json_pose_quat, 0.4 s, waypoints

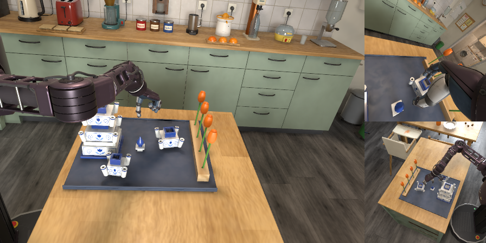R 541 -115 1025, -1 1 -100, 94 33 -1, 56, tips 13 5 105, 20 73 106, 5 74 105, -8 34 56, -18 33 50. Base. Camera 294 -925 1534, 37 76 -54, 92 -38 9
{"arm": {"position": [0.541, -0.115, 1.025], "rotation": [0.007, -0.578, -0.816, -0.001], "gripper": 0.056, "thumb": [0.013, 0.005, 0.105], "index": [0.020, 0.073, 0.106], "middle": [0.005, 0.074, 0.105], "ring": [-0.008, 0.034, 0.056], "little": [-0.018, 0.033, 0.050]}, "base": [0.000, 0.000, 0.000]}

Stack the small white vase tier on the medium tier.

{"arm": {"position": [0.626, -0.136, 0.968], "rotation": [0.001, -0.756, -0.654, 0.001], "middle": [0.005, 0.074, 0.106], "ring": [-0.009, 0.034, 0.056]}}
